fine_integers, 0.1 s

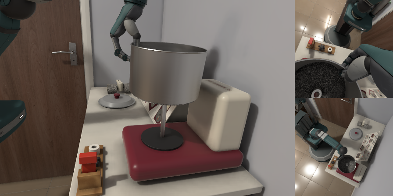R 596 -104 1089, 40 -21 -89, -83 33 -45, 1, tips 16 43 121, 17 59 121, 6 60 118. Base. Camera 556 -629 1149, 15 93 -33, 99 -14 4
59590,-10396,108872,-15941,23722,-6040,124,1610,4318,12133,1729,5885,12062,555,5999,11842,0,0,0

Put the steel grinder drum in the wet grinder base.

59987,-10878,109475,-15429,23439,-6579,0,1742,6516,11040,2000,4022,11174,485,4551,11076,9,0,2
